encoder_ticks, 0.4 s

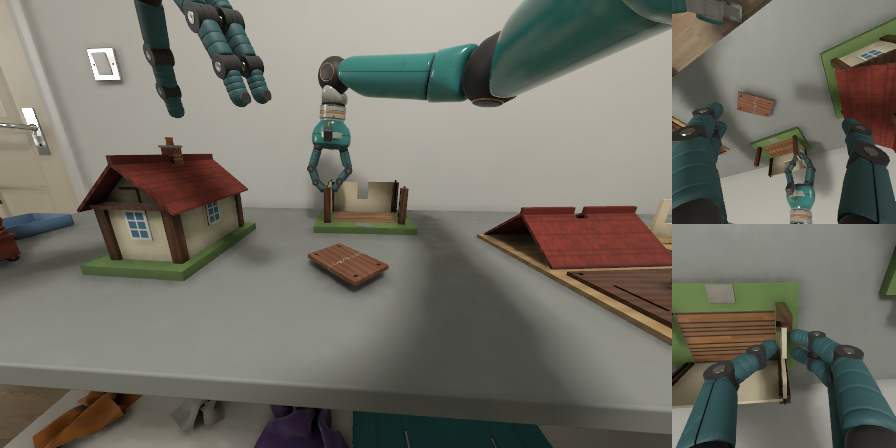R joints 77 81 -38 78 87 -94 -28, 564 -457 103, 6 3 -100, 73 68 7, 14, tips 0 -16 146, 12 15 147, -12 15 147. L joints 142 29 -84 85 -65 73 95, 441 -160 238, 4 -25 -97, 99 17 0, 126, tips 0 75 145, 12 -74 147, -12 -74 147. Torso joints 377. Base. Head -46 18. Camera 159 -67 184, 66 -68 -31, -72 -70 0
2919,2973,1620,2939,3034,978,1733,14,0,-16,146,12,15,147,-12,15,147,3660,2379,1094,3012,1304,2878,3126,126,0,75,145,12,-74,147,-12,-74,147,377,0,0,2048,1527,2253

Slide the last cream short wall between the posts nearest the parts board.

2931,3022,1644,2934,3056,934,1780,14,0,-16,146,12,15,147,-12,15,147,3660,2378,1094,3012,1304,2878,3126,126,0,75,145,12,-74,147,-12,-74,147,377,0,0,2048,1527,2253
